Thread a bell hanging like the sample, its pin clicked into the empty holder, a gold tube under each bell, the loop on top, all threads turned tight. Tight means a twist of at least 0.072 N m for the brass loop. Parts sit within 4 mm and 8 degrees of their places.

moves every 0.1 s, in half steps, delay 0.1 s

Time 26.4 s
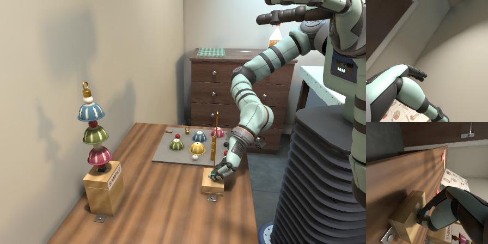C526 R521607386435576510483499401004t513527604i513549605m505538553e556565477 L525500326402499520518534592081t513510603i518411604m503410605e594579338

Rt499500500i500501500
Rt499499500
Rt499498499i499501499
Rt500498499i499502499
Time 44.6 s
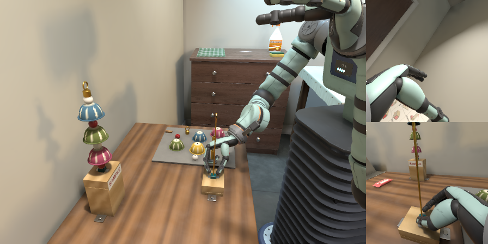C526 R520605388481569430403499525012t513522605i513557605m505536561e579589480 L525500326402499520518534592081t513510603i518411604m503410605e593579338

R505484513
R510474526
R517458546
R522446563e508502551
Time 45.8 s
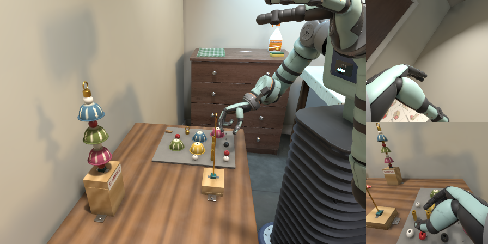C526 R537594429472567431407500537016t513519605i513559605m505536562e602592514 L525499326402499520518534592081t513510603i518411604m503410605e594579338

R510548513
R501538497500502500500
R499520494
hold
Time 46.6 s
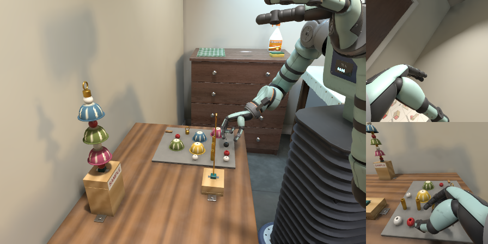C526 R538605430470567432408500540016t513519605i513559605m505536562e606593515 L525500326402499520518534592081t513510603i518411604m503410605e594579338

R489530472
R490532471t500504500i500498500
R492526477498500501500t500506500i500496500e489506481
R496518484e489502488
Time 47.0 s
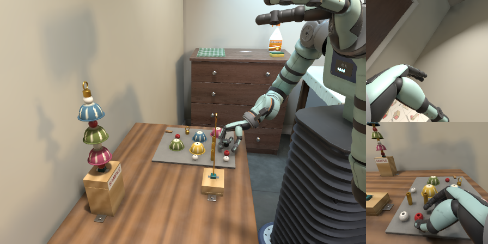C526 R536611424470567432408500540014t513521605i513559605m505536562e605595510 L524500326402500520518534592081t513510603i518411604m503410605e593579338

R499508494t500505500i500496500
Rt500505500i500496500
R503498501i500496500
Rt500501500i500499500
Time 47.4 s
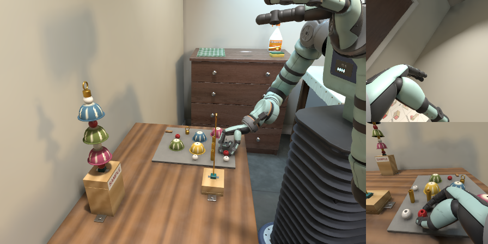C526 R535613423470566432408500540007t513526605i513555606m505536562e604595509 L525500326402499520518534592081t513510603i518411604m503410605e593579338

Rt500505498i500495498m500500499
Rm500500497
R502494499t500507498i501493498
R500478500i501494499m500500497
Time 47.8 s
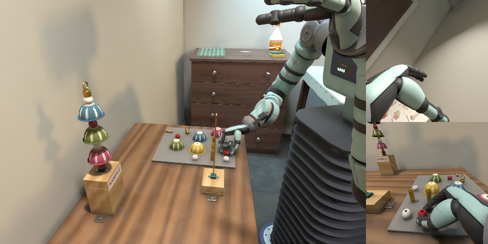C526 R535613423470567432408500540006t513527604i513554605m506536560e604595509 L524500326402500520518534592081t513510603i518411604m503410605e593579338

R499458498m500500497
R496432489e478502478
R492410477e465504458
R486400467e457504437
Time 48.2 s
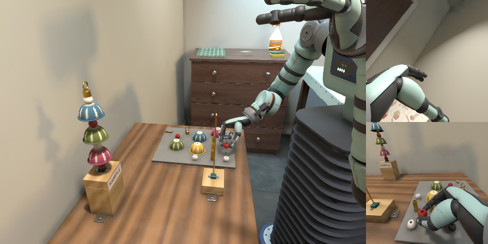C526 R534600420470566431408500540006t513527604i513554605m506536557e600596504 L525500326402499520518534592081t513510603i518411604m503410605e593579338

R483400459m500501499e453502421
R482400457e451496410
R482402457500502500500e438482416
R482402457e418462432
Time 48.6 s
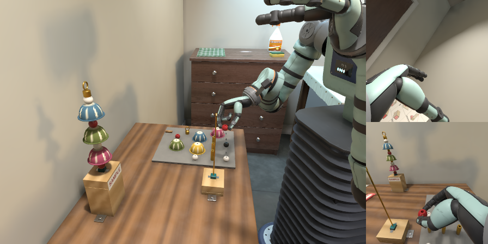C526 R530578411470567432409501540006t513527604i513554605m506537556e589594486 L525500326402499520518534592081t513510603i518411604m503410605e593579338

R482402457e407446442
R480406452e418442436
R477414447e440446423
R475442440e460454433
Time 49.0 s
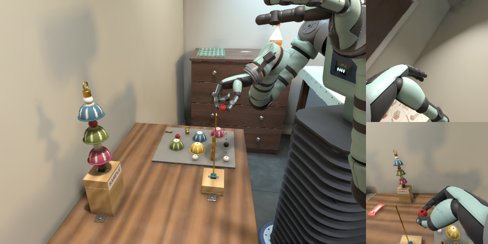C526 R525559399470567432409501541006t513527604i513554605m506537556e573583470 L524500326402500520518534592081t513510603i518411604m503410605e593579338

R475472436501500502500e468460452
R478492446e477468472
R484502463e485478486
R491502484
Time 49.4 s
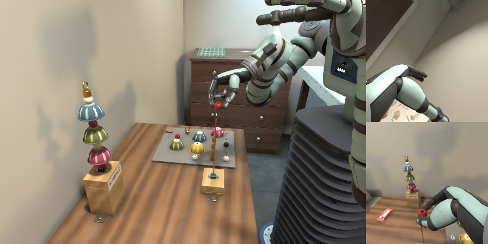C526 R521556387470567433409500541006t513527604i513554605m506537556e568576462 L525500326402499520518534592081t513510603i518411604m503410605e594579338

R498500497
hold
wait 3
R502498503
R503498505
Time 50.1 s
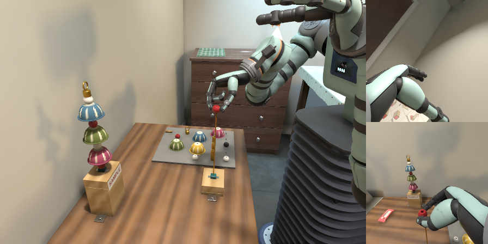C526 R520556386470567432409500541006t513527604i513554605m506537556e568576462 L525500326402499520518534592081t513510603i518411604m503410605e594579338

hold
hold
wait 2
R503496505
R503498505
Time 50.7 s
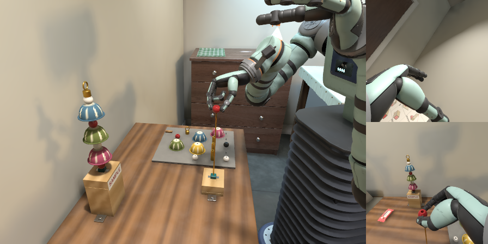C526 R520556387470567432409500541006t513527604i513554605m506537556e568576462 L525500326402499520518534592081t513510603i518411604m503410605e594579338

R502504503
R502506503
R502506503
R504506502
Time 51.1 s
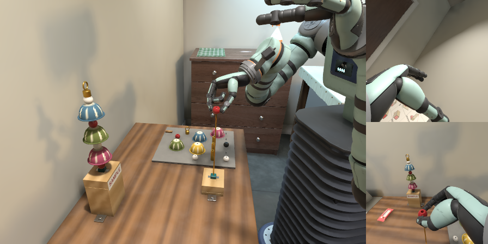C526 R520558387470567432409500541006t513527604i513554605m506537556e568577463 L525500326402499520518534592081t513510603i518411604m503410605e594579338

R504508502
R501506502
R501500502
hold
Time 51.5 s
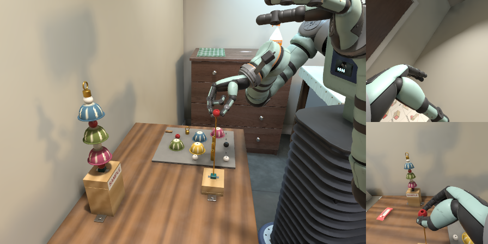C526 R520560387470567432409500541006t513527604i513554605m506537556e569577464 L525500326402499520518534592081t513510603i518411604m503410605e594579338

hold
R503514501
R504534500
R503560501e504514532
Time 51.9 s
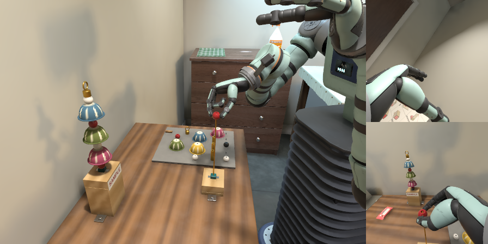C526 R521563387470567432409500541006t513527604i513554605m506537556e570579465 L525500326402499520518534592081t513510603i518411604m503410605e594579338

R503584501e506516543
R504596502e512518541
R502600503e515518538
R502600503e513516532
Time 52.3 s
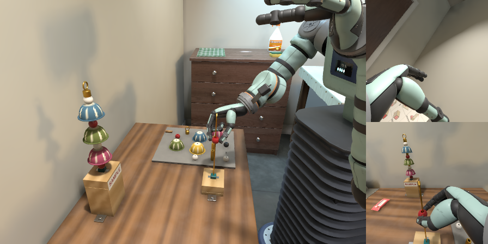C526 R521584387469567432409500541006t513527604i513554605m506537556e572583474 L524500326402500520518534592081t513510603i518411604m503410605e593579338

R504594502e511512524
R504576502
R502554503
R501534502
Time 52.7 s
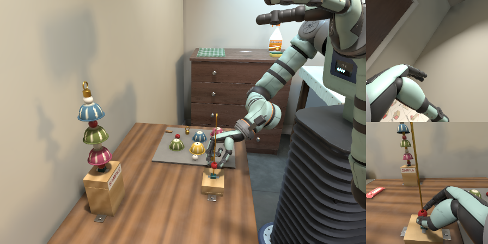C526 R521602387469567432409500541006t513527604i513554605m506537556e575585478 L524500326402499520518534592081t513510603i518411604m503410605e593579338

R501522502t500504499i501495499
Rt500501500i500498500
R502498503t500499500i500501500
Rt500499500i500501500
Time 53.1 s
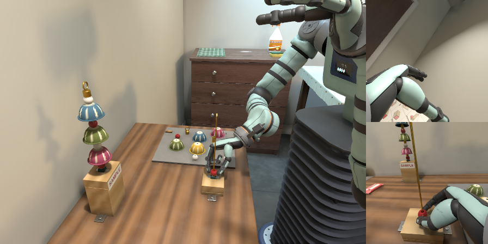C526 R521605387470567432409500541007t513526605i513555606m506537556e575586478 L525500326402499520518534592081t513510603i518411604m503410605e593579338

R504496502t500498500i500502500
R504494502t500498500i500503500
R502494503t500493500i500506500m500500501
Ri500504500m500500502
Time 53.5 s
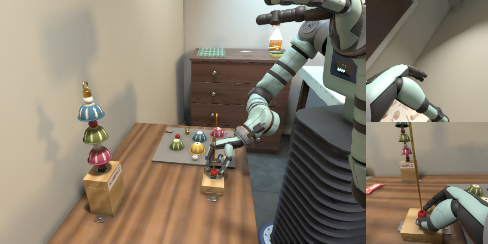C526 R521605387470567432409500541012t512523605i513558606m506537556e575586479 L525500326402499520518534592081t513510603i518411604m503410605e593579338

R503494505m500499504
R508484514m500500504
R513474527t500504500i500496500m500500504e499500523
R519466549t500505499i500496499e504502544
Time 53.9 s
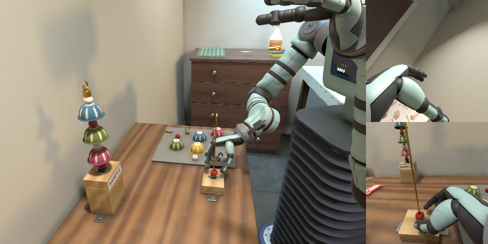C526 R522602390470567432409500541017t512519605i513560606m506537560e576586481 L524500326402499520518534592081t513510603i518411604m503410605e593579338

R523462572t500507499i500494499m500500499e512504562
R521470589t500501500i500498500m500500501e518502580
R517480599t500504499i500496499m500499500e522496591
R514486602t500499500i500500501m500500502e525488596
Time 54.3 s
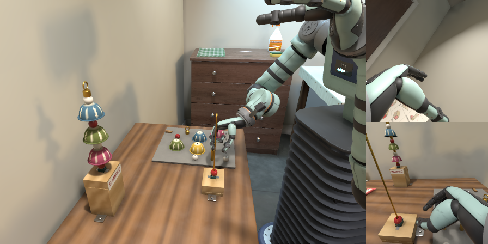C526 R526596409470567432409500541009t513524604i513555605m506537561e579587498 L525500326402499520518534592081t513510603i518411604m503410605e593579338

R516488601t500502500i500497500m499500500e528480597
R516486601t500498501i500502501m499500501e530472598
R516486601i500501500e534462600
R516488601e538452600
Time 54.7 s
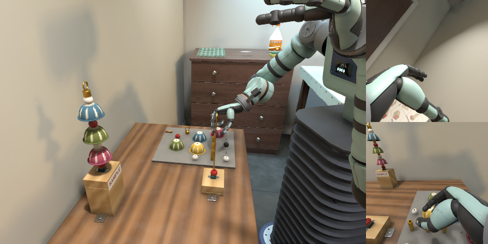C526 R529593431470567432409500541009t513524604i513555606m505536562e586581520 L524500326402499520518534592081t513510603i518411604m503410605e594579338

R516492597e542444594
R509516573e539458568
R504538544e531482535
R499544514
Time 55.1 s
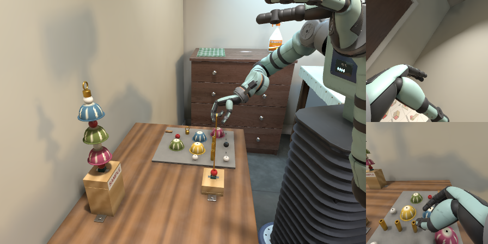C526 R530597447470567432409500541010t513523605i513556605m505536563e594572535 L525500327402499520518534592081t513510603i518411604m503410605e594579338

R496536498
R499518494
hold
hold
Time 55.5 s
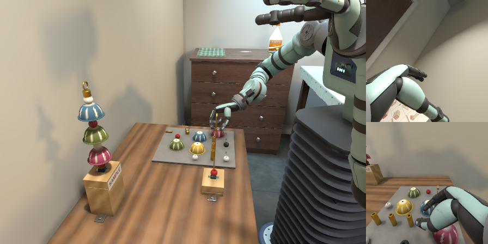C526 R530602446470567432409500541010t513523605i513556605m505536563e595575534 L524500326402500520518534592081t513510603i518411604m503410605e593579338

hold
R502498499
R501500497
R496510489
R491522480500498500500
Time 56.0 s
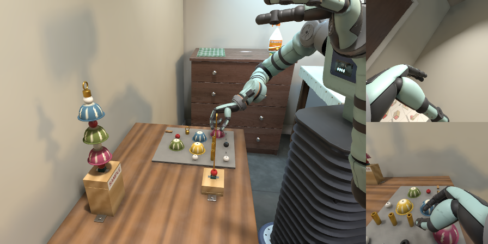C526 R529604445470567432409500541010t513523605i513556605m505536563e595576533 L524500326402500520518534592081t513510603i518411604m503410605e593579338

R487530473
R488534470t500504500i500497500
R491528475t500506500i500495500
R495518482i500495500
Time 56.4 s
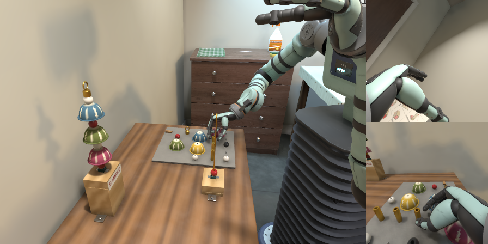C526 R526611439470567432408500540007t513526605i513554606m505536563e594581527 L524500326402500520518534592081t513510603i518411604m503410605e593579338

R498508492t500505500i500494500
Rt500505500i500494500
Rt500501500
Rt500505498i501496498m500500499
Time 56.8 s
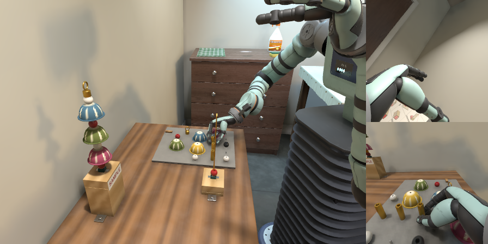C526 R526612438470567432408500540002t513529605i513549606m505536563e593582525 L525500326402499520518534592081t513510603i518411604m503410605e593579338

Rt500508497i501493497m501500497
Rt501509497i501494497
Rt501510498i501492498m500500497
Rt501509498m500500497
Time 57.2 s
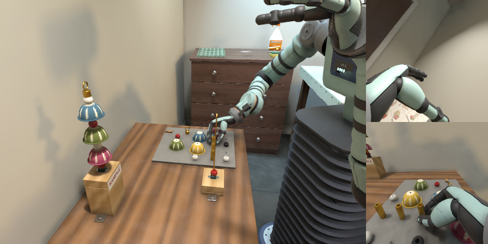C526 R526612438470567432408500540001t512529605i513549605m506537560e593582525 L524500326402500520518534592081t513510603i518411604m503410605e593579338

R502496499
hold
Rm500500497
R500496500
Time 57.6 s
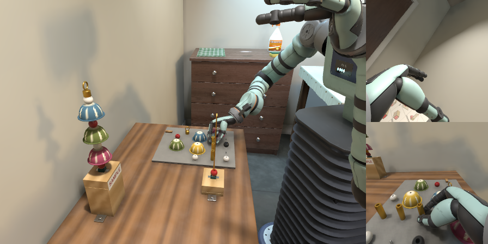C526 R526612438470567432408500540000t512530605i513549606m505537558e593582525 L524500326402499520518534592081t513510603i518411604m503410605e593579338

Re491494500
hold
R502488499
R502472499
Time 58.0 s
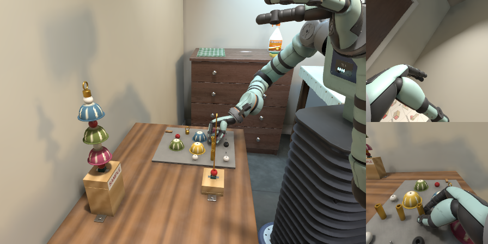C526 R526611438470567432408500540001t512530605i513549606m505537555e592581525 L525500326402499520518534592081t513510603i518411604m503410605e594579338

R500450491
R499426478e467494487
R497414463e455496470
R494414448e449504451
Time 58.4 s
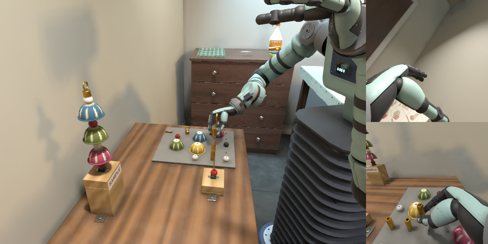C526 R525597434470567432408500540001t512530605i513549606m505537555e587580522 L524500326402500520518534592081t513510603i518411604m503410605e593579338

R493414439e446506434
R495414438e446506425
R495412438e445500419
R493414439e446494413
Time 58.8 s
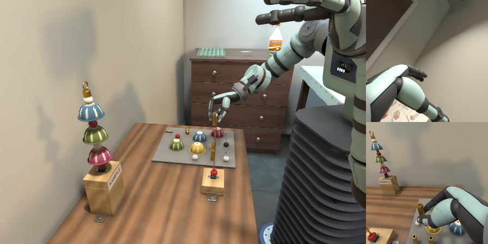C526 R524579420470567432408500540001t512530605i513549606m505537555e575581506 L524500326402500520518534592081t513510603i518411604m503410605e593579338

R494414441e449488410
R494414441e452480408
R492420438e457474405
R494426432498502501500e463468406
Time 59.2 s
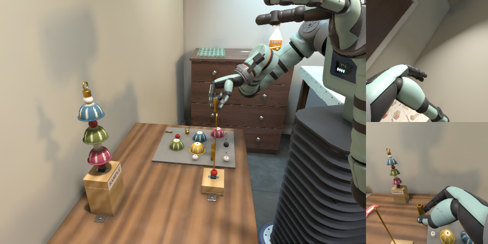C526 R522561407471567432408500540001t512530605i513549606m505537555e565577486 L524500326402499520518534592081t513510603i518411604m503410605e593579338

R494446430e470466416
R493472431e480470433
R492490438e486474451
R496500452e490480466
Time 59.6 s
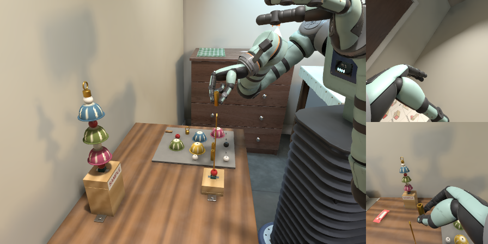C526 R520554391470567432409500541001t512530605i513549606m505537555e561571470 L525500326402499520518534592081t513510603i518411604m503410605e593579338

R498502471
R501500490t502509497m500501499
hold
hold
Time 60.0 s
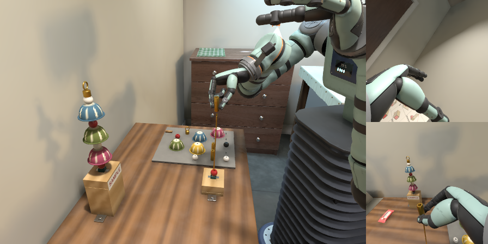C526 R520555387470567432409500541001t512530605i513549606m505537555e561570467 L524500326402499520518534592081t513510603i518411604m503410605e593579338

hold
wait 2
R502498503
hold
hold
